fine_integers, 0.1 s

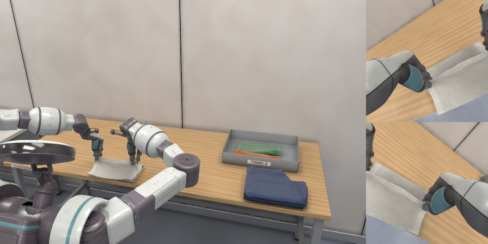R 848 -17 886, -21 3 -98, 98 3 -21, 0, tips 22 46 154, 29 64 155, 6 63 154. L 845 211 884, -19 -7 -98, -98 -2 19, 0, tips 22 -47 154, 31 -63 155, 6 -61 154. Base. Camera -588 -736 1799, 88 26 -40, 27 -96 -2
84787,-1707,88574,-20741,-21215,1895,0,2174,4611,15397,2943,6386,15526,567,6287,15388,84499,21057,88351,21138,-20645,-1350,0,2200,-4731,15405,3078,-6348,15524,588,-6087,15382,0,0,0

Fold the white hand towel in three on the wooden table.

85696,-1699,87950,-20570,-21028,2153,55,2360,6760,14645,2878,4920,14953,676,5701,15178,85219,21060,87739,20995,-20494,-1649,0,2355,-6847,14661,2898,-4799,14964,668,-5587,15199,-4,3,0
